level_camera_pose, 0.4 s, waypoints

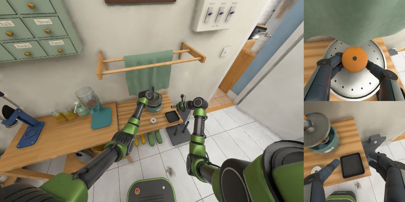R 214 656 543, -9 79 61, 99 0 14, 69, tips 0 -44 145, 12 42 147, -12 42 147. L 17 680 674, -2 75 66, 100 0 4, 23, tips 0 22 144, 12 -16 146, -12 -20 146. Camera 823, 0 73 68, 100 0 0
R554664386491579561599500514069t500500500i500500500m500500500 L504670419498575566600500504023t500500500i500500500m500500500

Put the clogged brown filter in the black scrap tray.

R520669400486580558597500523069 L471666406502578563600502494009t500471486i500524489m500526488
